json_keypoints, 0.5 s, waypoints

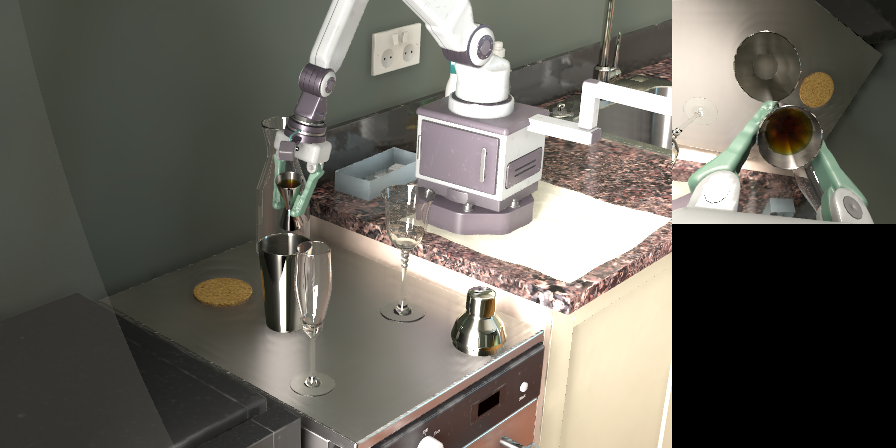R 456 -88 202, 17 -13 -98, 9 -99 15, 20. Camera 1738 1025 899, -72 -57 -40, -62 78 1
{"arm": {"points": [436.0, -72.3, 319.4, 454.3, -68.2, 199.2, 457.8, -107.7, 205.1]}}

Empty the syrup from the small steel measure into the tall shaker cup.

{"arm": {"points": [463.7, -59.1, 306.1, 454.6, -90.1, 190.1, 460.4, -108.3, 196.2]}}
